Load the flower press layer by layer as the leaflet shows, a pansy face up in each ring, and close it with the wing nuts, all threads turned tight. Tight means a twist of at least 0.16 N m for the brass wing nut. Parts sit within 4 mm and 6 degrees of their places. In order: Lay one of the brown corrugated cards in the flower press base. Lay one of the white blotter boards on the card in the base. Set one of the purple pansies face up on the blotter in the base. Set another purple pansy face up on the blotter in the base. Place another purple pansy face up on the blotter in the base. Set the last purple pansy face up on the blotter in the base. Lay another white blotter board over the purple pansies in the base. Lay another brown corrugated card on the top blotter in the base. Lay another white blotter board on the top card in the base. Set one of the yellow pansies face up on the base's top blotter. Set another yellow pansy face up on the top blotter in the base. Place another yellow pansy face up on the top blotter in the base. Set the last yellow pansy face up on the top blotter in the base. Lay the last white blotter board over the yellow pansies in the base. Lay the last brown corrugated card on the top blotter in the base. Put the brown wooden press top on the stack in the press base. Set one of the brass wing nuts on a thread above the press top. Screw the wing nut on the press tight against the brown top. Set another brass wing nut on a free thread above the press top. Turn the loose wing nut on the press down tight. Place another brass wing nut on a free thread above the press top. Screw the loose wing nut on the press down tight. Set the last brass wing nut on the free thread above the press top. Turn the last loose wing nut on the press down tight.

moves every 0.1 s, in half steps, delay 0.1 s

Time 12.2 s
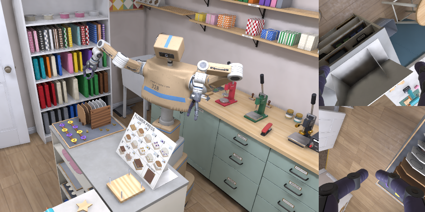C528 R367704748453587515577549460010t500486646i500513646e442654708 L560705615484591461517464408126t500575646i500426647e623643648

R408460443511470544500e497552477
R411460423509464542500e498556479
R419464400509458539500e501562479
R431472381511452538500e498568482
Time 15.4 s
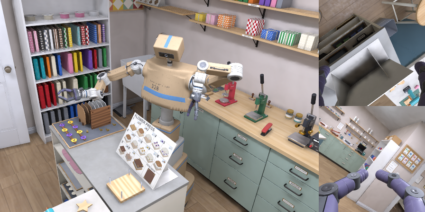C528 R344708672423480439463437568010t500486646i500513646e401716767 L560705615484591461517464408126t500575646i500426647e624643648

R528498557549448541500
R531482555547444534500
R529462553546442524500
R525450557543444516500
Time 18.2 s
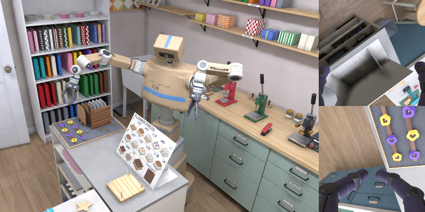C528 R354722672471591470590536524010t500486646i500513646e408659736 L560705615484591461517464408126t500575646i500426647e624643648

R493514527517474508500
R495512526514478505500
R496510521513480504500
R496508518511482503500
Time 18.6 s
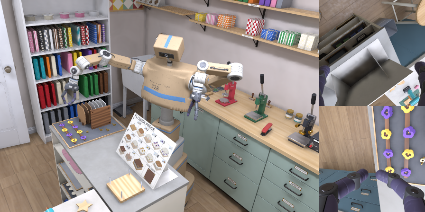C528 R352725677471593476582537544010t500486646i500513646e408660736 L560705615484591461517464408126t500575646i500426647e624643648

R499508516509486503500
R500506514507488501500
R500504511504492501500
R500502508504494501500
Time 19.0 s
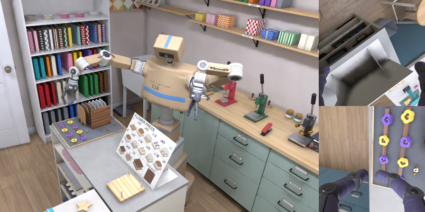C528 R351727680473594479576535555010t500486646i500513646e408660735 L560705615484591461517464408126t500575646i500426647e624643648

hold
hold
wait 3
R504496504
R507496504
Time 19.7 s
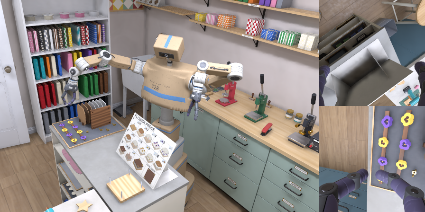C528 R351728681473594480575534556010t500486646i500513646e409661735 L560705615484591461517464408126t500575646i500426647e624643648

hold
hold
hold
R506502511501500499500 L500500500
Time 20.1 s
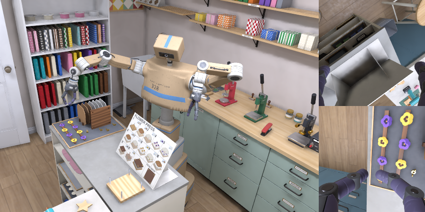C528 R351727681473594480575534556010t500486646i500513646e408660735 L560705615484591461517464408126t500575646i500426647e624643648

R510506524504500496500e494510503 L497500500
R519512543508500489500 L496502499
R530520562512500481500 L496502499
R538526581516500477500 L497500500
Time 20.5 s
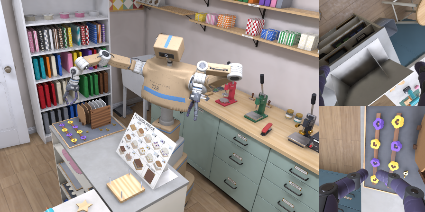C528 R355730688480597485577525558010t500486646i500513646e406661739 L559706614484591461517464408126t500575646i500426647e623643647

R543530591518500476500 L499498501
R541528587518500476500
R535524573515500478500
R527516550511500486500 L500498500500502500500
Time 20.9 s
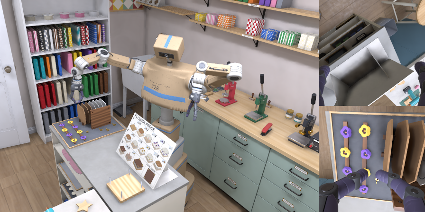C528 R363737705496600496580506560010t500486646i500513646e403662747 L558706614484591461517464408126t500575646i500426647e622643647

R519510532508500491500
hold
hold
L503498503
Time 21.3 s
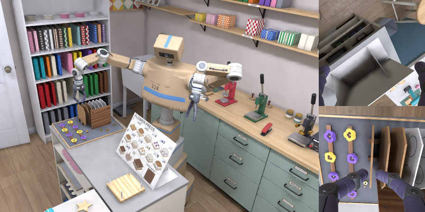C528 R365738709500600500580501560010t500486646i500513646e402662748 L558706614484591461516464408126t500575646i500426647e622643647

R503498503
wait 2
Lt500502499i500498499
R503496503 Lt500509495i500491496
Lt500518488i500481489
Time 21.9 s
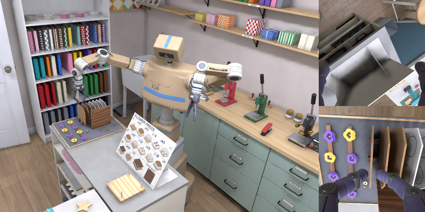C528 R365738709500600500580500560010t500486646i500513646e402662748 L558706614484591461516464408126t500576646i500425646e622643647

Lt500524483i500476485
Lt500519485i500479486
Lt500510491i500487490
hold
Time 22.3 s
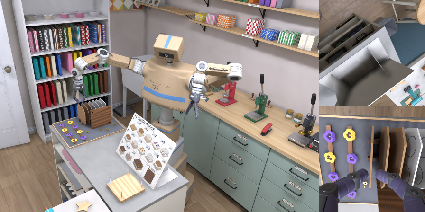C528 R365738710500600500580500560010t500486646i500513646e402662748 L558706614484591461516464408126t500601627i500399630e622643647

hold
hold
R503504503
R501514501
R501526501
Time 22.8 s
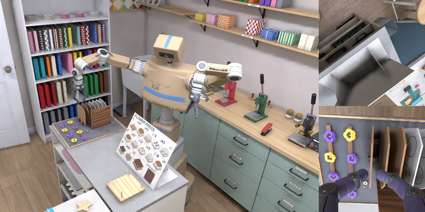C528 R365739710500600500580500560010t500486646i500513646e402663748 L558706614484591461516464408126t500601627i500397628e622643647

R501534501500502500500
R500534500
R501530501
R501518501
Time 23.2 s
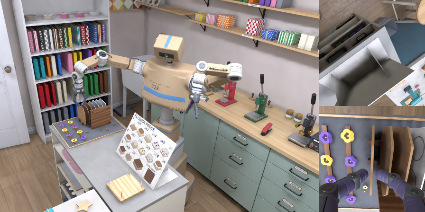C528 R365747709500600500580500559010t500486646i500513646e401667748 L558706614484591461516464408126t500601627i500397628e622643647

R503508503
hold
hold
hold
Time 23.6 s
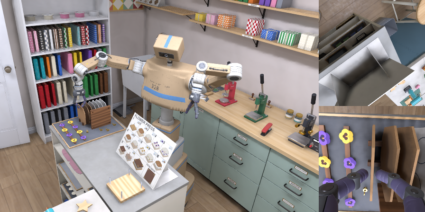C528 R365749709500600500580500559010t500486646i500513646e400668749 L558706614484591461516464408126t500601627i500397628e622643647

hold
hold
R503498500
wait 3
Rt500505500i500496500 Lt500495504i500506504
hold
Rt500506500i500496500
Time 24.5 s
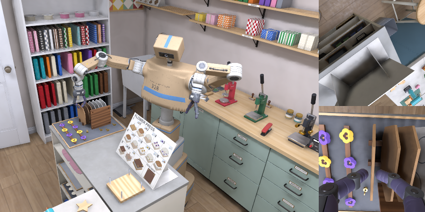C528 R365749709500600500580500559007t500489646i500512646e400668749 L558706614484591461516464408126t500599628i500400630e622643647

Rt500506500i500496500 Lt500497503i500505504
Rt500502500i500498500 Lt500501500i500501500
Rt500505497i500491496 Lt500497502i500506504
Rt500511494i500482491 Lt500500499i500499499
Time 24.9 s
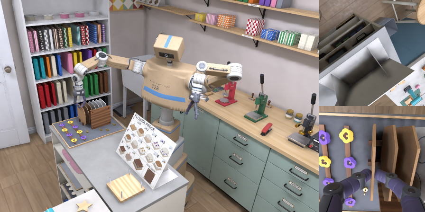C528 R365749709500600500580500559001t500492647i500510647e400668748 L558706614484591461516464408126t500596631i500405634e622643647

Rt500516491i500476487
R501494501t500515492i500478488 L501498499499504499500t500501499
R503488503t500515492i500478488 L503498491498510496500
R503474503 L502498480496524490500
R503460503 L501498465494540483500
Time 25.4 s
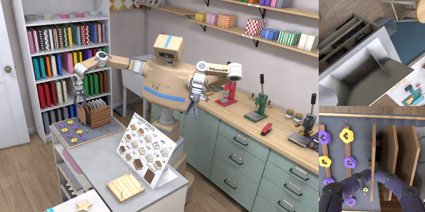C528 R365748709500600500580500559000t500494645i500508646e401667748 L558706613484591461513463408126t500596631i500404633e622643647

R503448500 L500498450492554476500
R504436498 L500498439491566472500
R513432490497500503500e520456494 L501498435489572471500e480500486
R525432477492500509500e516450515 L503498433487574471500e476496488
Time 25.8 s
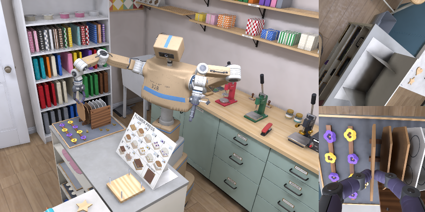C528 R365738709500600500581500559000t500494645i500508646e403662747 L558706603484592463472460413126t500596631i500404633e620644644

R543432461486500517500 L501498432487576471500e470496485
R560434441481500523500e512458537 L500498434488574469500e463494484
R572434425478496526500e518460525 L499498432488576469500e457492484
R582438420476488525500e520466508 L499498432488576472500
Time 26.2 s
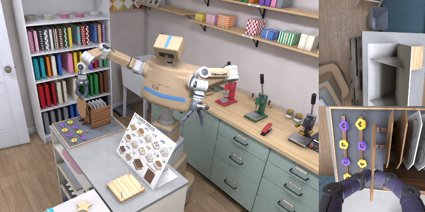C528 R372724700488599490579516559000t500494645i500508646e405652754 L557707588485593465423467445126t500596631i500404633e614643641

R589440425478474517500e518470501 L500498431488576472500e454504478
R598438433483458509500 L501496432488576472500e449506476
R599440443487440502500 L499496438488572472500e446512473
R599444451491428497500 L499498446490562476500
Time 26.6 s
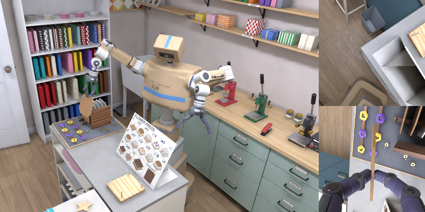C528 R390711682478593472564535568000t500494645i500508646e410645756 L557707574485593467401484498126t500596631i500404633e604643637

R598446458490420496500 L498496459493550482500
R595448461486416497500 L499496472493534487500e466510487
R595450464482414496500 L500496486496520493500e477512489
R597450465479416496500
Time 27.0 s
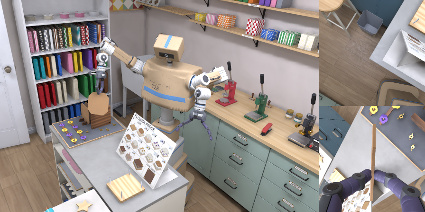C528 R411700672497591458520541589000t500494645i500508646e412642756 L557707564486594467406498535126t500596631i500404633e595645634

R603450471477418492500
R608452476474420486500
R614452482471424481500
R617452488467430477500
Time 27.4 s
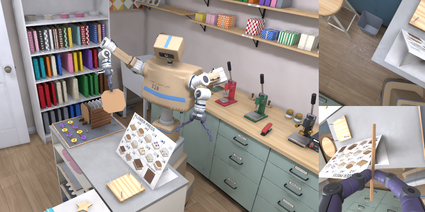C528 R434690665528583452471555578000t500494645i500508646e412642755 L557707563486593467408499538126t500596631i500404633e594645633

R613454489464436477500
R597460491466448478500
R575470494473462482500
R551480496480474486500
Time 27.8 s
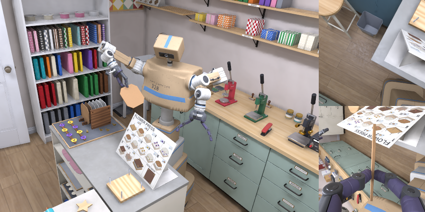C528 R460680661562564455451577541000t500494645i500508646e408650751 L556707563486593467408499538126t500596631i500404633e594645633

R527488498486484492500
R510494501
hold
hold
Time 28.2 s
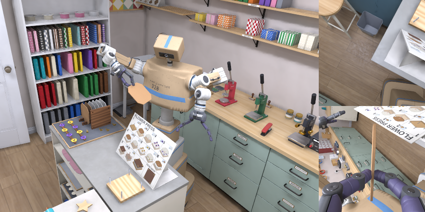C528 R466678661569558457451582530000t500494645i500508646e407652749 L557707563486593467407499538126t500596631i500404633e594645633

hold
L500498503
hold
R497498503
hold
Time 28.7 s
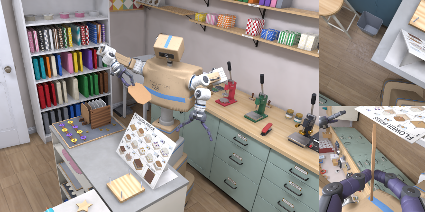C528 R465678661569557456451582530000t500494645i500508646e407652749 L556707563486593467407499538126t500596631i500404633e594646633

R499498504
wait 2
B500500499
B501502492
B502505480
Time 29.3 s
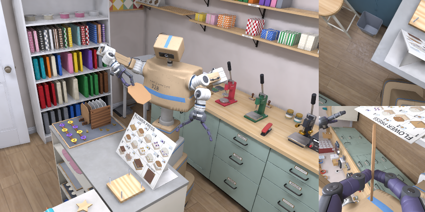C528 R465678661569557456451582531000t500494645i500508646e407652750 L556707563486593467408499538126t500596631i500404633e594646633

B504509465
B506512452
B508515441
B509517431
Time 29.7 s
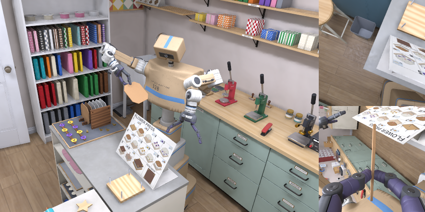C528 R458678666562557447456582537000t500494645i500508646e413652762 L535707556482593470414499551126t500596631i500404633e582646620

B509518426
B509518426
B509518429
B509517433
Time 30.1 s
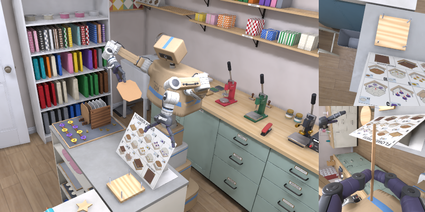C528 R450678674551557436464582545000t500494645i500508646e422652775 L504707552476594474425499566126t500596631i500404633e566646608

B507515441
B506512453
B504509466
B502505480
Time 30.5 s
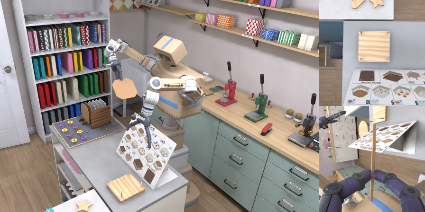C528 R444678682540557429472582550000t500494645i500508646e434652787 L479707552472594478436499577126t500596631i500404633e547646598

hold
hold
hold
hold
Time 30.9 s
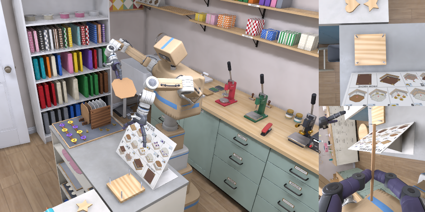C528 R444678683539557428473582550000t500494645i500508646e437652789 L475707553472593478438499579126t500596631i500404633e543645596

hold
R503508503 L500508500
R502522504 L499522499
R502546504 L493544493
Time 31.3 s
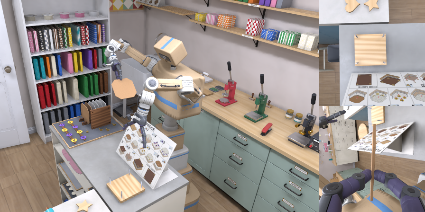C528 R444679683539557428473582550000t500494645i500508646e437652789 L475708553472593478438500579126t500596631i500404633e543646596

R502572504 L487566488e480546478
R499596504500502500500 L483590481500502500500e474566472
R497608506 L480606478e470572474
R500602506 L480612478500500500500
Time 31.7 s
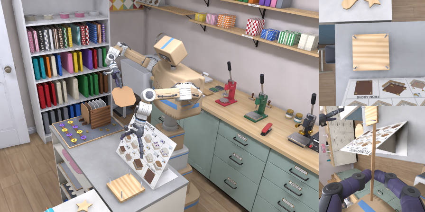C528 R443697684539558428473582551000t500494645i500508646e434659791 L472725549472594479439500579126t500596631i500404633e540655591

R502590507 L483610478500500500500
R503564506 L483596481
R502538504 L486578486499502501500
R502518504 L490554490
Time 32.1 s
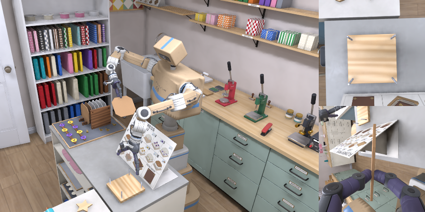C528 R443714684539557428473582551000t500494645i500508646e431668792 L467747544473594480439500579126t500596631i500404633e533669589

L494532494
R503498503 L500512500
hold
L503496503
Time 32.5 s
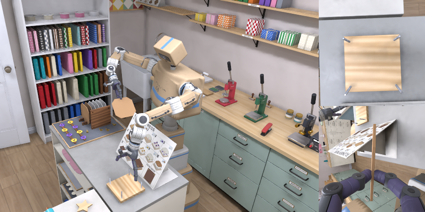C528 R443716684538558428473582551000t500494645i500508646e430669792 L466754543473594479439500579126t500596631i500404633e530674589

hold
L502496504
R501498499 L497488511503496500500
R501498496 L491478524506492500500
R501496496 L480460541510484501500
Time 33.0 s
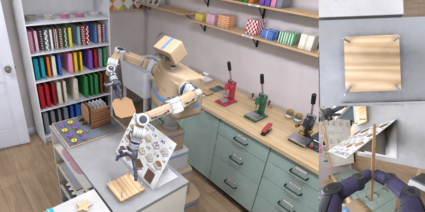C528 R443716684538558428473582551000t500494645i500508646e430669792 L465753543473594480438499579126t500596631i500404633e529674589

R503496497 L470444560513476501500
R501498499 L461428576518470501500
L455420587521466501500
R501498501 L454420600524462501500
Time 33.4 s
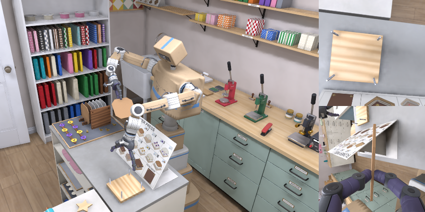C528 R443716683538558428473582551000t500494645i500508646e430669790 L459743554475595484427492568126t500596631i500404633e524669594

L461426604523462500500
L471436614524462498500e459464560
L480446619523462497500e478458549
L488452622521462495500e490456543
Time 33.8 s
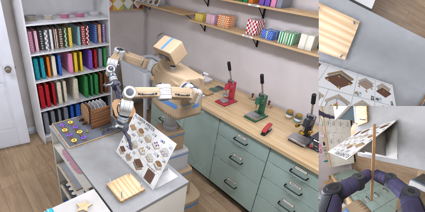C528 R443716683538558428473582551000t500494645i500508646e430669790 L450727576477597494411482542126t500596631i500404633e515661606

L491456625521462495500e491462541
L491458627524462495500e488466544
L493460626523462494500e488468547
L497468627521462492500e492470543
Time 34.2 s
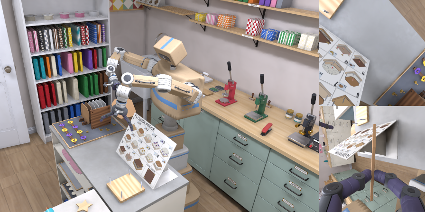C528 R443716683538557428473582551000t500494645i500508646e430669790 L446717605481598504402481509126t500596631i500404633e514649617

L504476629521464492500e495478534
L511484627521466492500e499484524
L517490630520466491500e500486520
L521496628517468491500e493496516
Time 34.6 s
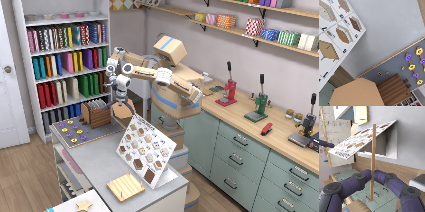C528 R443716683539557428473582551000t500494645i500508646e430669790 L446712630484598512402486483126t500596631i500404633e514645621

L523498630517468491500e486506517
L521500617517472491500e485506519
L518500597515478493500e489502520
L513498568510484496500e490502516
